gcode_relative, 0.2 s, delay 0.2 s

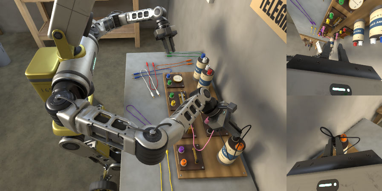R 657 -237 215, 71 -41 -57, -50 -87 -1, 10. L 462 247 259, 25 -70 -67, 94 33 1, 24. Base. Camera 291 -582 845, 1 66 -75, 100 -4 -2

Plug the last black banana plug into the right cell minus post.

T1 G91 G1 X0.5 Y0.6 Z11.3 A-0.7 B-0.7 C0.0 S0.0
